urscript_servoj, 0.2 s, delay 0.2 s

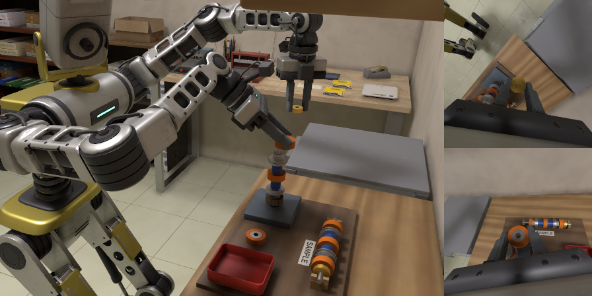R joints 100 20 -77 100 -124 85 66, 542 1 226, 75 16 -64, 21 -98 0, 40. L joints 131 20 -129 58 -47 94 142, 538 198 234, 0 0 -100, 90 44 0, 29. Torso joints 337. Base. Camera 648 -786 554, -27 87 -41, 95 31 2
servoj([1.7472, 0.3486, -1.3423, 1.7445, -2.1622, 1.4841, 1.1600]) # right
rq_move(163) # right
servoj([2.2867, 0.3519, -2.2489, 1.0114, -0.8223, 1.6433, 2.4799]) # left
rq_move(188) # left
set_torso([0.337])
set_base([0.000, 0.000, 0.0000])

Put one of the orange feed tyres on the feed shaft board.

servoj([1.6141, 0.5626, -1.4056, 1.8334, -2.2541, 1.3174, 1.1030]) # right
rq_move(186) # right
servoj([2.2872, 0.3523, -2.2491, 1.0125, -0.8226, 1.6432, 2.4804]) # left
rq_move(255) # left
set_base([0.000, 0.000, 0.0001])
